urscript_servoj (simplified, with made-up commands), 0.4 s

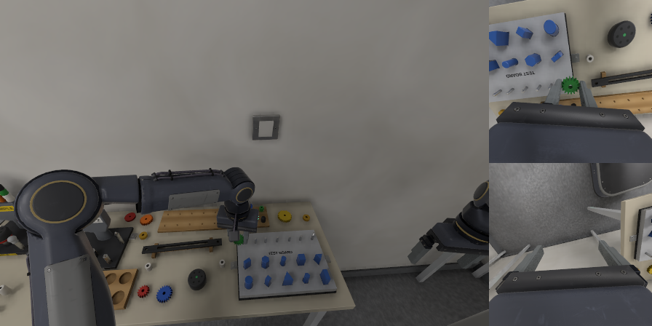R joints 20 1 -30 97 -13 67 -35, 268 -527 152, 0 0 -100, 19 98 0, 110. L joints -8 45 42 95 -44 73 53, 410 -24 101, -1 0 -100, 25 97 0, 34. Torso joints 410. Base. Camera 59 -9 658, 79 -7 -60, -9 -100 0
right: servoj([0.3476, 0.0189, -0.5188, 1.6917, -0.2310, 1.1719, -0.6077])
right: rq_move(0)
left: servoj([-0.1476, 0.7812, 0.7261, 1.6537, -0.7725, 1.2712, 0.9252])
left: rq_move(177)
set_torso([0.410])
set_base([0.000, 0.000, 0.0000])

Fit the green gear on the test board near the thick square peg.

right: servoj([0.3476, 0.0187, -0.5188, 1.6914, -0.2306, 1.1729, -0.6081])
left: servoj([-0.3981, 1.0435, 0.7232, 1.3009, -0.8364, 1.3876, 0.8170])
left: rq_move(253)
set_base([0.000, 0.000, -0.0002])
